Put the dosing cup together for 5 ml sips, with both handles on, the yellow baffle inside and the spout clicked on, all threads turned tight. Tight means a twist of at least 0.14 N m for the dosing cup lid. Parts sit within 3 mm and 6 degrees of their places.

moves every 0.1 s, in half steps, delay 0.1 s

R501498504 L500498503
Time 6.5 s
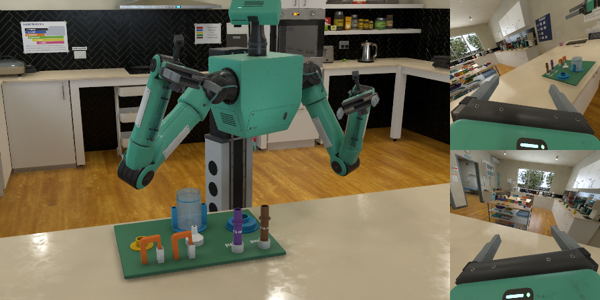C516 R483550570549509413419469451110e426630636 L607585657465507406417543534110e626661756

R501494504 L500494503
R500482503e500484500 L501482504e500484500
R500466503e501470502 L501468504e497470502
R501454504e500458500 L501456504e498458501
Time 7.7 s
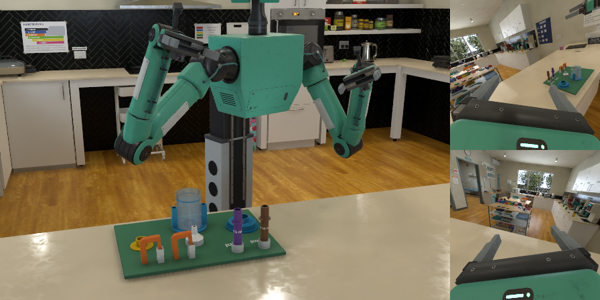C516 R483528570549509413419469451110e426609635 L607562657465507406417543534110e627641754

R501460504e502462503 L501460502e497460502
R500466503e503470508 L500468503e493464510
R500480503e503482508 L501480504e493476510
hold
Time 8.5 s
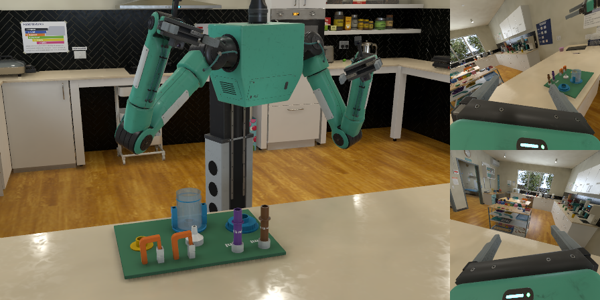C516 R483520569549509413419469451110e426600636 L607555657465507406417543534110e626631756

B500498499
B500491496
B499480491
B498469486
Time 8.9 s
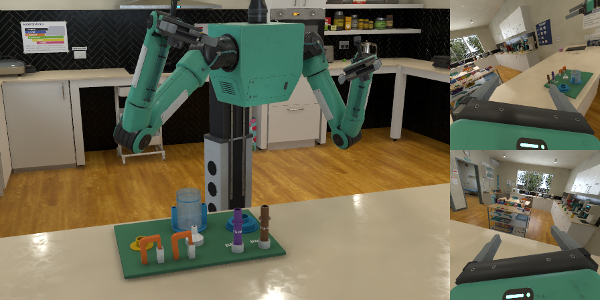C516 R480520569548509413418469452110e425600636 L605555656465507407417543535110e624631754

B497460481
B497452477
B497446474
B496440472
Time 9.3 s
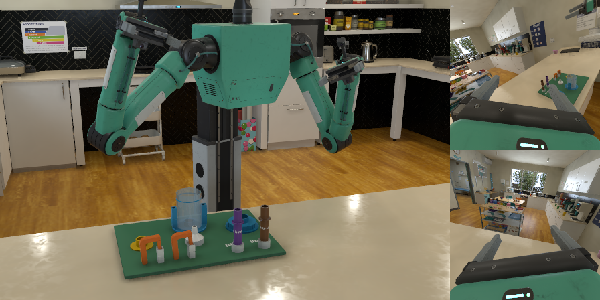C516 R453520561543509410415469457110e405600632 L583555640459507409419543540110e611631740

B495436470
B495434469
B496434469
B496435469
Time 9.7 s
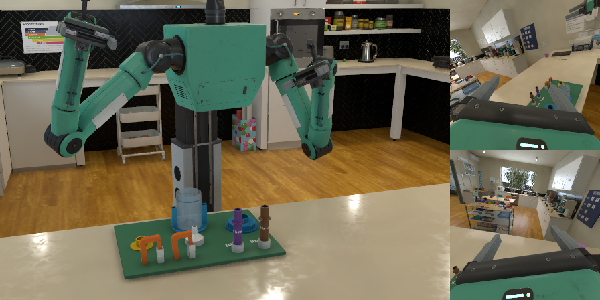C516 R413520553535509407412469464110e373600628 L550555620451507413423543547110e588631717

B496437470
B496442472
B496448476
B497455479
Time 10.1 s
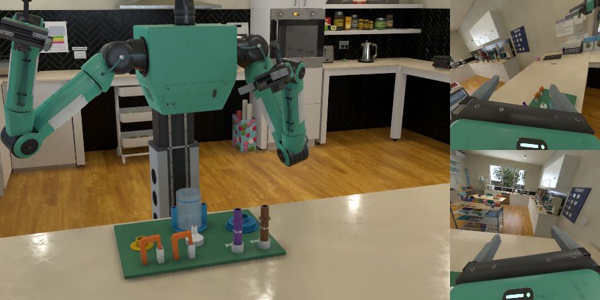C516 R375520548526509404409469472110e340600626 L517555603444507418427543553110e562631696

B498464483
B499474487
B499484492
hold
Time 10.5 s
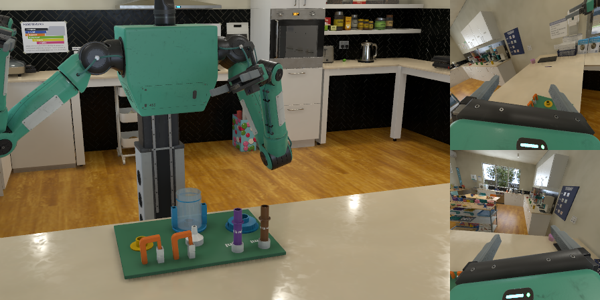C516 R354520547522509403408469476110e321600627 L498555595440507420430543557110e546631685

hold
hold
hold
hold
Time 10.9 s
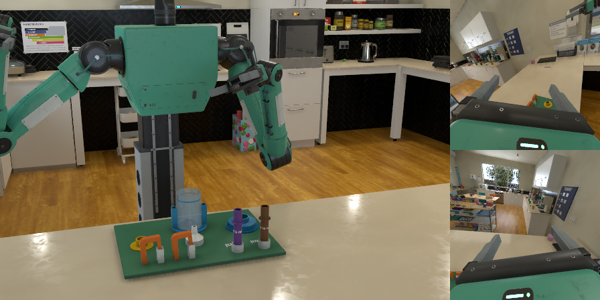C516 R354520548522509403408469477110e319600627 L499555596440507421430543557110e545631684

hold
hold
hold
R506500505500498500460
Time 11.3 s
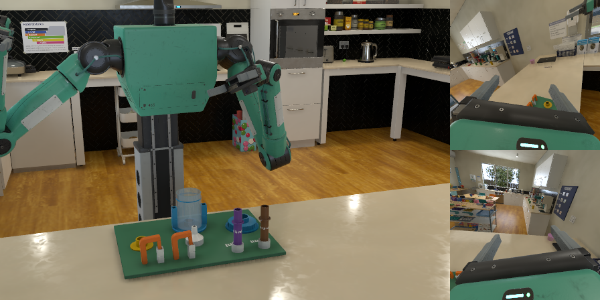C516 R353520547522509403408469477110e319600628 L497555595440507421430543557110e544631684

R517514500504494499460
R535534494512488499460
R562560489520476500460
R585584484526468501470
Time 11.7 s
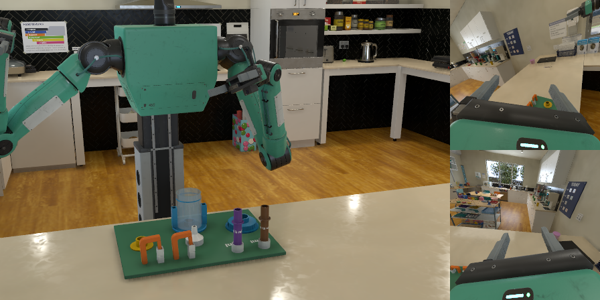C516 R359526546528515405410471468059e319601628 L498555595440507421430543557110e544631684

R595594484528464501500
R598598485528460501500
R598598488527460503500
R595596487525460504500
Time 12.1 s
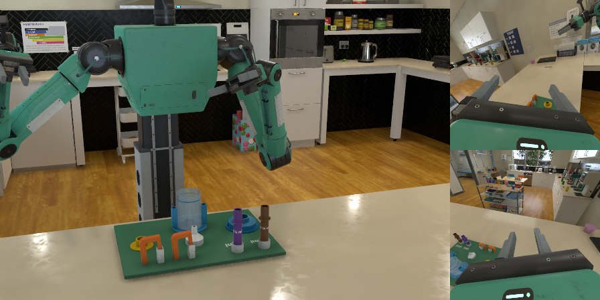C516 R379547542552533422422480440040e320603629 L498555595440507421430543557110e544631684

R595596487524458505500
R596596489522458506500
R594596490518458507500e522502466
R592594489516458508500e535508459
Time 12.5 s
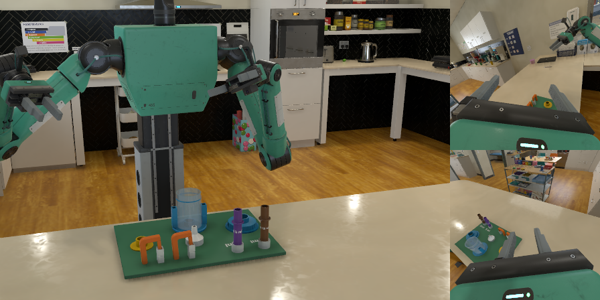C516 R399568539571547447445490417040e322603626 L498555595440507421430543557110e544631684

R592594489515458507500e543510454
R590594488513458508500e551512448
R589596489510458507500e561516445
R587594490507458510500e570516446
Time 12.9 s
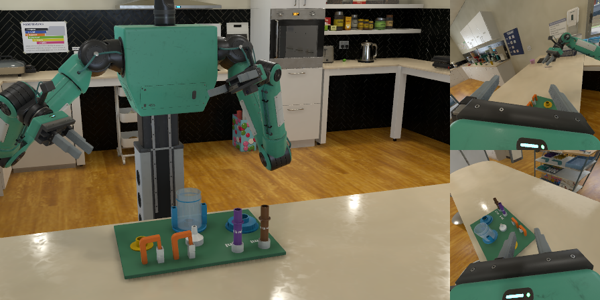C516 R418589535580555477474497404040e330605617 L498555595440507421430543557110e544631684

R587594490504458509500
R586594491503458508500
R583594491502460509500
R582594489499462508500
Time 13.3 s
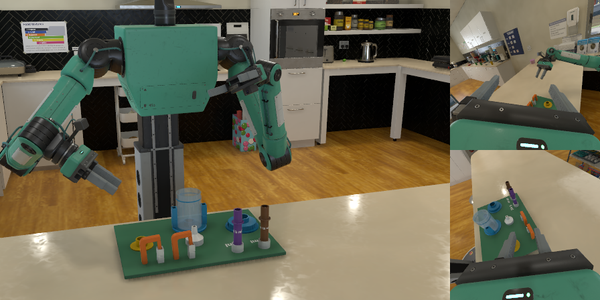C516 R437610533580560505505501400040e346608606 L498555595440507421430543557110e544631684

R574590493498466507500
R564580495498472507500e582504469
R542560499498484504500
R522538503498494501500
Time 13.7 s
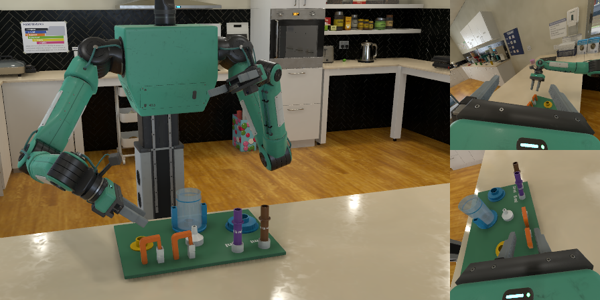C516 R452629531574564523529500404040e363609597 L498555595440507421430543557110e544631684

R508518504 L498498504
hold
R500498503500500500500
hold
hold
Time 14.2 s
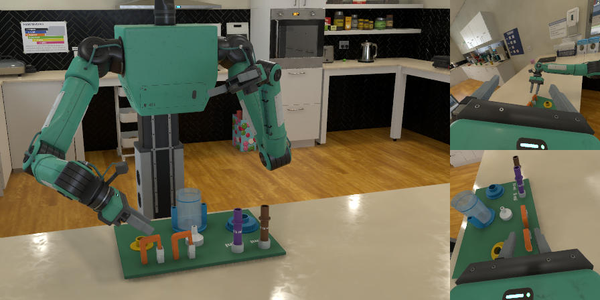C516 R454633531573564523530500405040e367610597 L498555595440507421430543557110e544631684

Re482480486
Re462462476
R497496500e460452472
Re465450473
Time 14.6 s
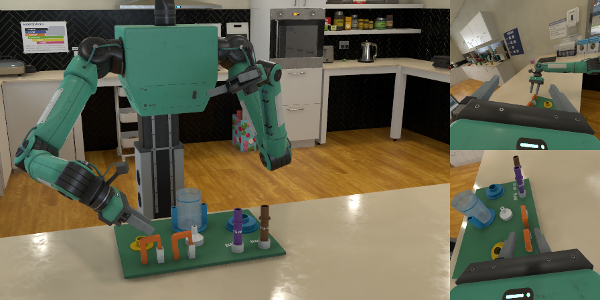C516 R454633531573564523530500405040e362607595 L498555595440507421430543557110e544631684

Re468448474
Re471448474
Re477448475
R498496501e482448476
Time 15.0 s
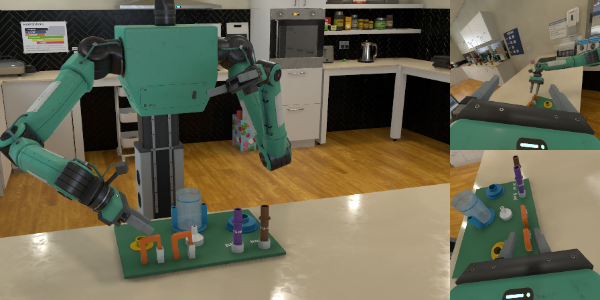C516 R454633531573564523530500405040e354596590 L498555595440507421430543557110e544631684

Re485446476
Re489448478
Re493450478
Re497454480
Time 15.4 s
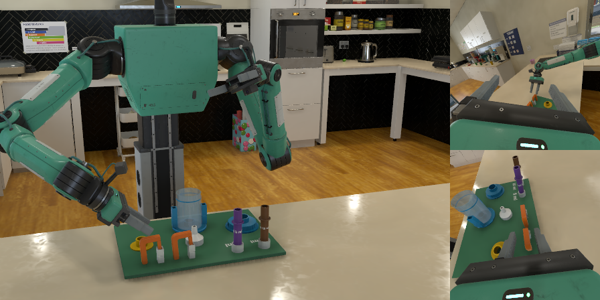C516 R454633531573564524530500405040e350584585 L498555595440507421430543557110e544631684

Re501460482
hold
hold
R500498503
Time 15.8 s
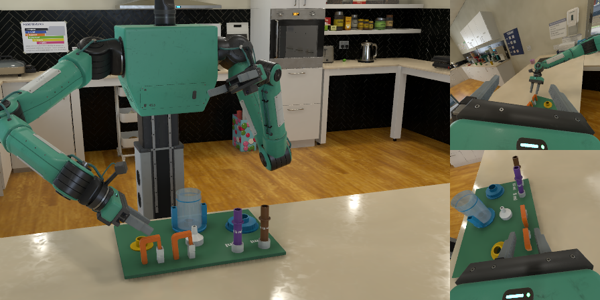C516 R454633531573564524530501405040e349576582 L498555595440507421430543557110e544631684

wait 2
R505504504
R509516506
R512526506499500498500
R515532507
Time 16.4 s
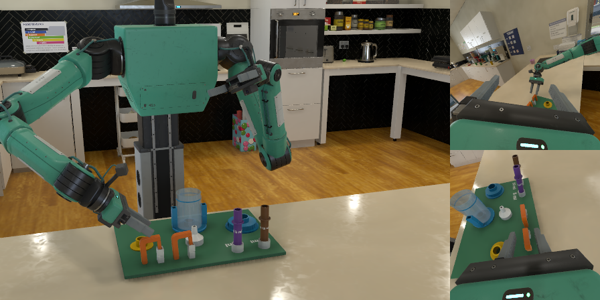C516 R455634531573564524530501405040e350577582 L498555595440507421430543557110e544631684

R512528506
R509518506
R505508504
R502502503
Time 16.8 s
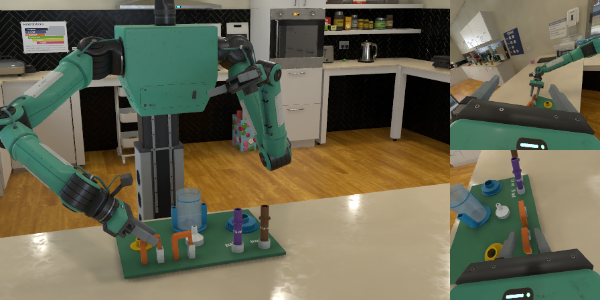C516 R457640532574563523530500405040e352580582 L498555595440507421430543557110e544631684

hold
R500498503500500500460
hold
hold
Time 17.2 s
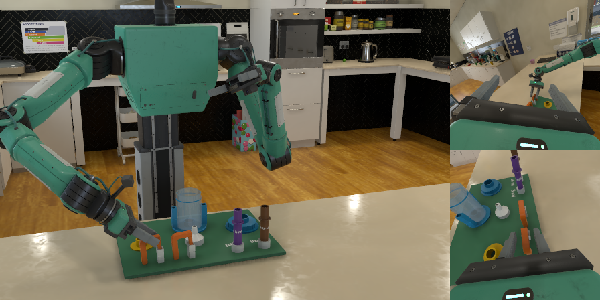C516 R457641532574563523530500405027e352581582 L498555595440507421430543557110e544631684

hold
hold
hold
hold
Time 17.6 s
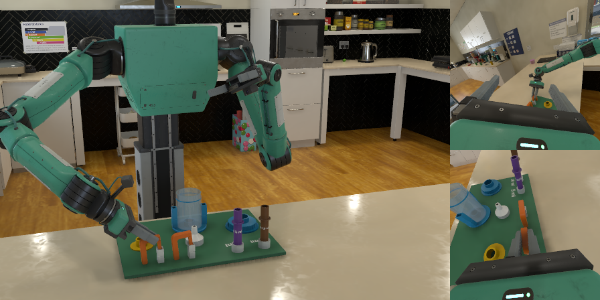C516 R457641532574563523530500405013e352581582 L498555595440507421430543557110e544631684

hold
R501496504
R501494504
hold
hold
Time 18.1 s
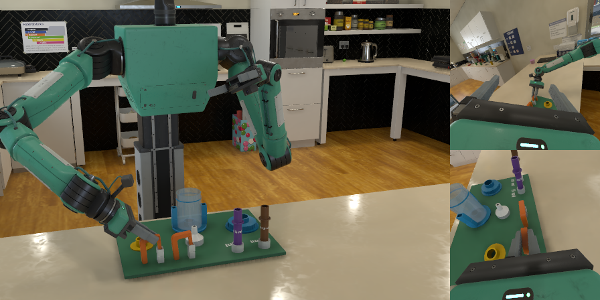C516 R457641532574563523530500405013e352581582 L498555595440507421430543557110e544631684

R502494503
R502482503
R500466503
R498454504
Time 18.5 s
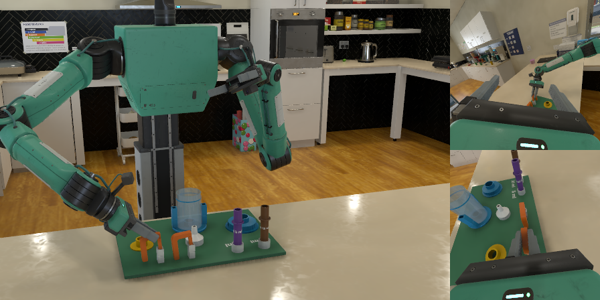C516 R457639532574563523530500405013e352580582 L498555595440507421430543557110e544631684

R500450510
R501448532498500501500
R500448557
R499454586500500503500
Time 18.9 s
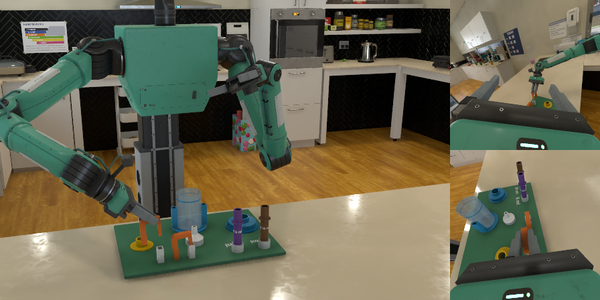C516 R457628536573564523530499405013e347575582 L498555595440507421430543557110e544631684

R498462606501500504500
R501470616499500506500e454470519
R504480616e460472517
R508492611500498503500
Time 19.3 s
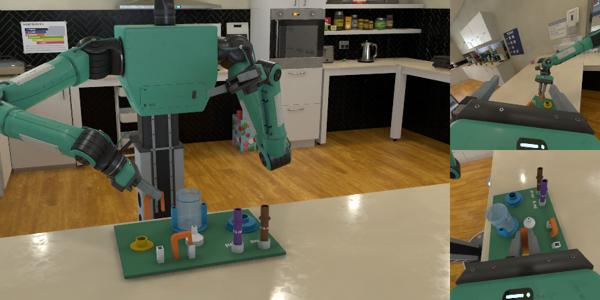C516 R457621559571567522530500404013e336569587 L498555595440507421430543557110e544631684

R510502602500498503500
R514514577500500503500
R517524550
R517526527
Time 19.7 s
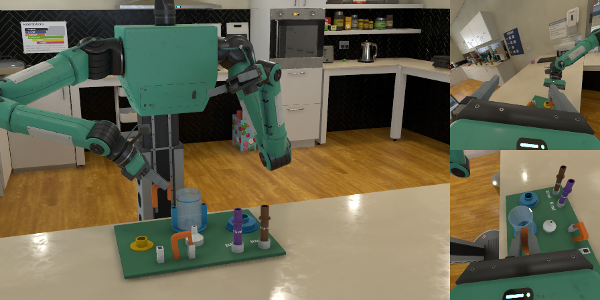C516 R459622577570568522530500405013e332567589 L498555595440507421430543557110e544631684

R516524511
R509516506
hold
hold
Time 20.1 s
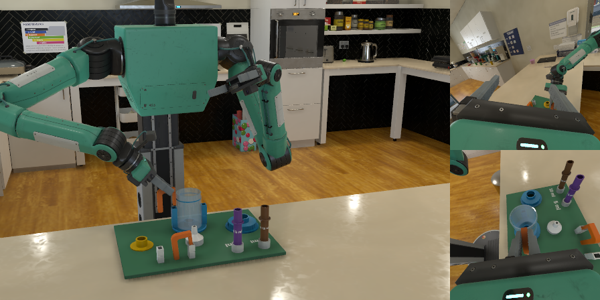C516 R462627579570568522530500405013e335570588 L498555595440507421430543557110e544631684

hold
R501500502
R500502503501500502500
R500506503
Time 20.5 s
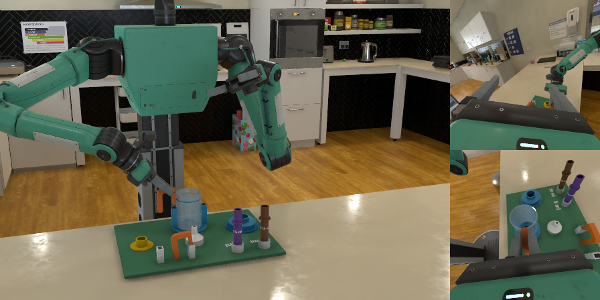C516 R462627579570568522530500405013e335570588 L498555595440507421430543557110e544631684

R500508503
R500510503
R501508502
R501504502
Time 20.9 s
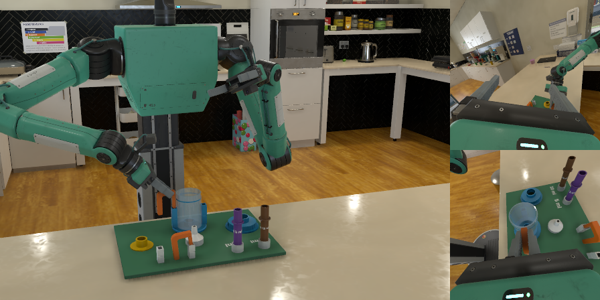C516 R462629579570568522530501405013e335570588 L498555595440507421430543557110e544631684

hold
hold
hold
R500506503
R500516503
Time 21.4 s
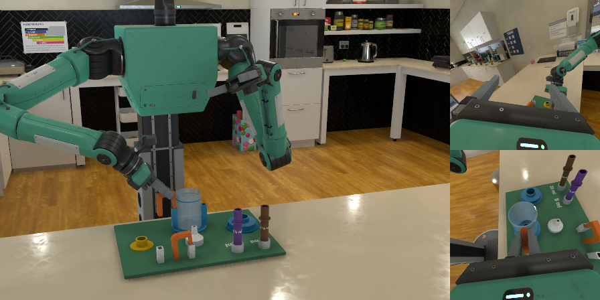C516 R462630579570568522530501405013e335571588 L498555595440507421430543557110e544631684

R501522502
R502522503
R502518503
R500514503500500500517
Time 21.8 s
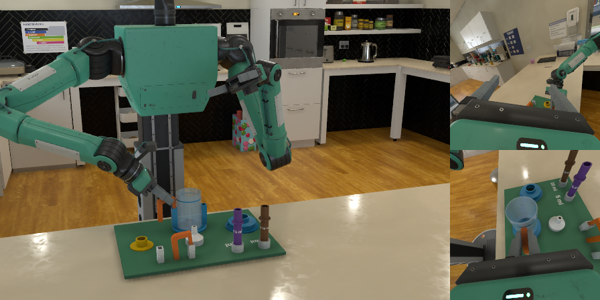C516 R462635579570568522530501405013e336573588 L498555595440507421430543557110e544631684

hold
R501500502
hold
hold
hold
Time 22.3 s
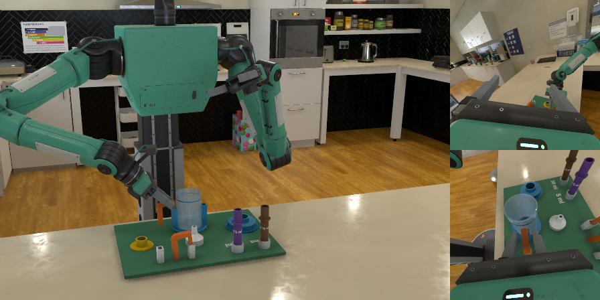C516 R462636579570568523530501405030e336574589 L498555595440507421430543557110e544631684

R493480500
R486462498498502501500
R489458488498514504500
R493464480498530507510
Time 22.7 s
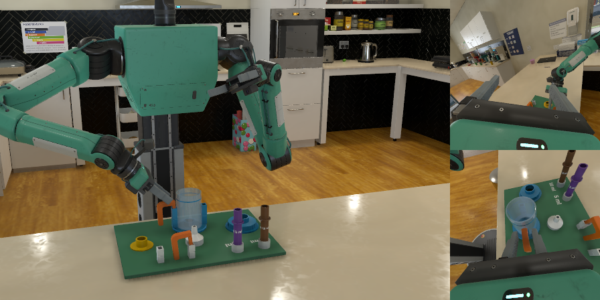C516 R460631578570569521528501404030e334572589 L498555595440507421430543557110e544631684

R500472470498546511500
R508480467500556513500
R510486463502566516500
R512488459505574516500
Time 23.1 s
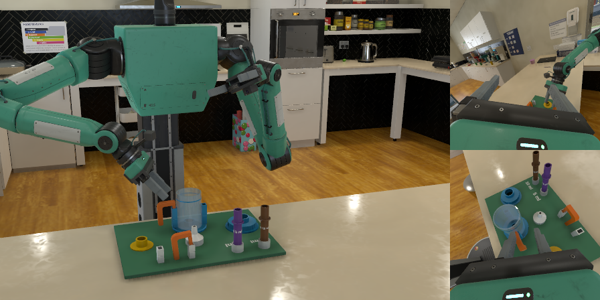C516 R460626572566575496493501400040e333567588 L498555595440507421430543557110e544631684

R512490456506580515500
R511492457509584516500
R509492458513584515500
R509494461518584514500
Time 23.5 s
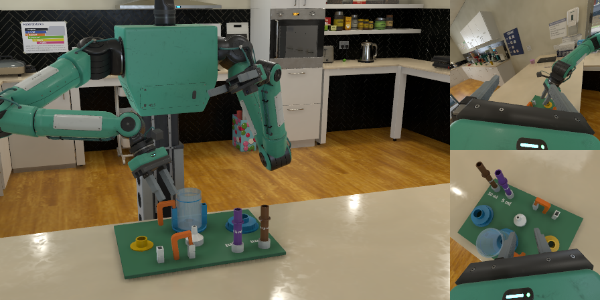C516 R462625562545583468439503421040e343573584 L498555595440507421430543557110e544631684

R508498464521584512500e589520469
R511498467522584509500e589514472
R511498472522582506500
R513498473524582502500
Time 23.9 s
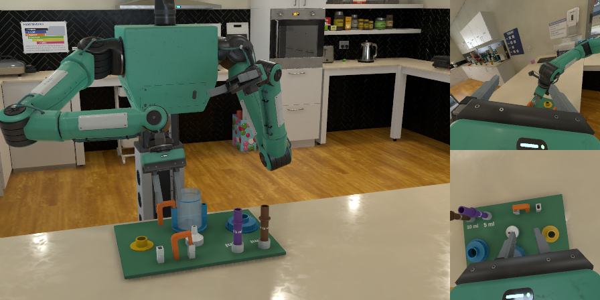C516 R464625554516592463404505472040e361578578 L498555595440507421430543557110e544631684

R513502473526582498500
R515502474525582497500
R517504475525582494500
R519504476524580489500
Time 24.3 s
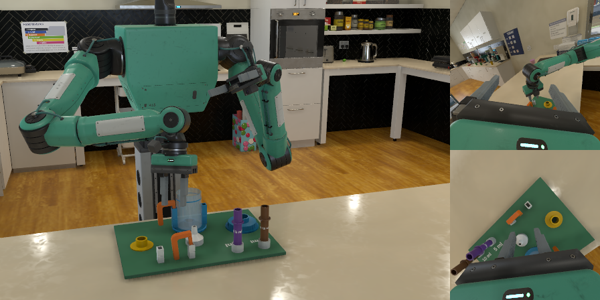C516 R468625547498598479406506534040e376582576 L498555595440507421430543557110e544631684

R521506475522580486500
R521510475519580486500
R521514475517576485500
R521518477513566483500
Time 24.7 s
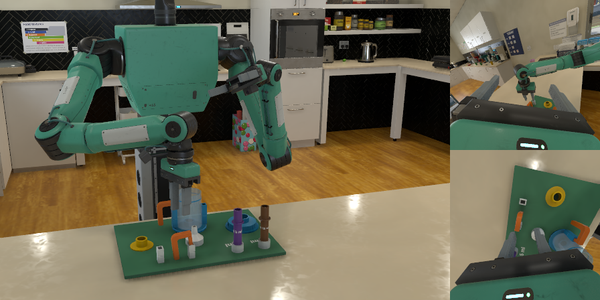C516 R472627541500600497442503582040e386587577 L498555595440507421430543557110e544631684

R515524484508550487500
R508526491502528493500
R503524498500510497500
hold
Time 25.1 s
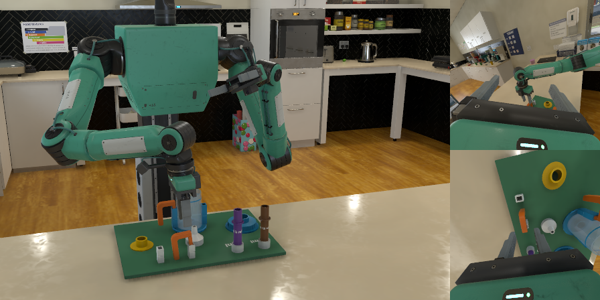C516 R475633538507600501471501596040e389591579 L498555595440507421430543557110e544631684

R498502501
hold
hold
R501504502502500499500
R503514500
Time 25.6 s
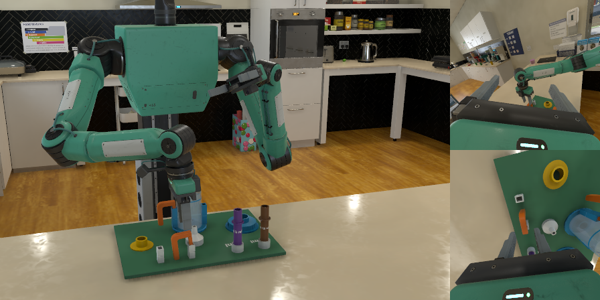C516 R475634538507600501471501596040e389592579 L498555595440507421430543557110e544631684

R503526500
R500534500
R498530501
R500520503
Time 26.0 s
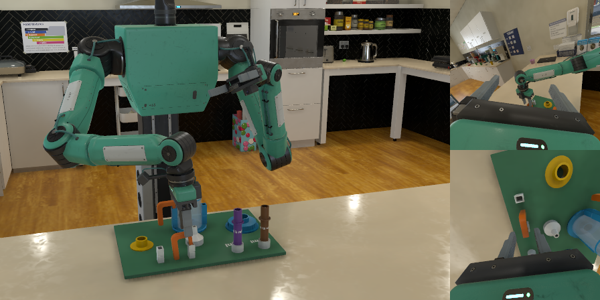C516 R476640537508600502471500596040e390593580 L498555595440507421430543557110e544631684

R500508503
hold
hold
R498498501499500498460
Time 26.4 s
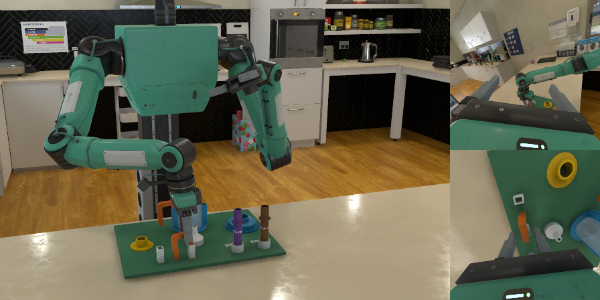C516 R476642537508600502471500596040e390594581 L498555595440507421430543557110e544631684

hold
hold
hold
hold
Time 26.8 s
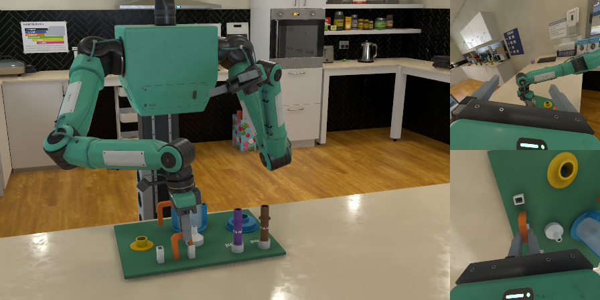C516 R476642537509600502471501596013e389595581 L498555595440507421430543557110e544631684

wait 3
R500480503
R500462503
R500448503500496500500
R502442509500488500500
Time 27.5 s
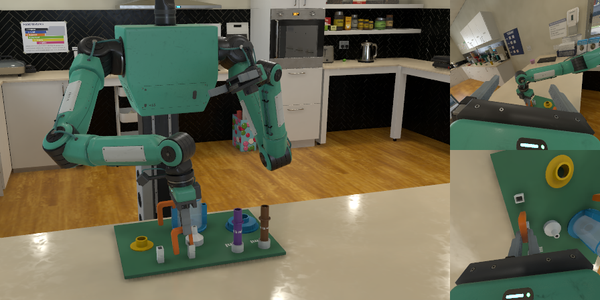C516 R476637537509600502470501595013e389593580 L498555595440507421430543557110e544631684

R505442521498466501500
R511446534496444501500
R513456545496428501500
R513466548496422501500
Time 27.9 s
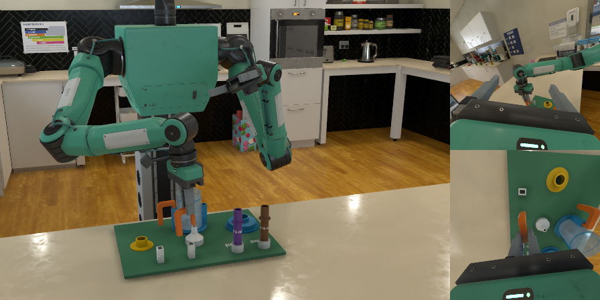C516 R478626542508600502443503582013e389588578 L498555595440507421430543557110e544631684

R514474549496420501500
R514476547496420501500
R514480547496418501500
R514482547496418501500
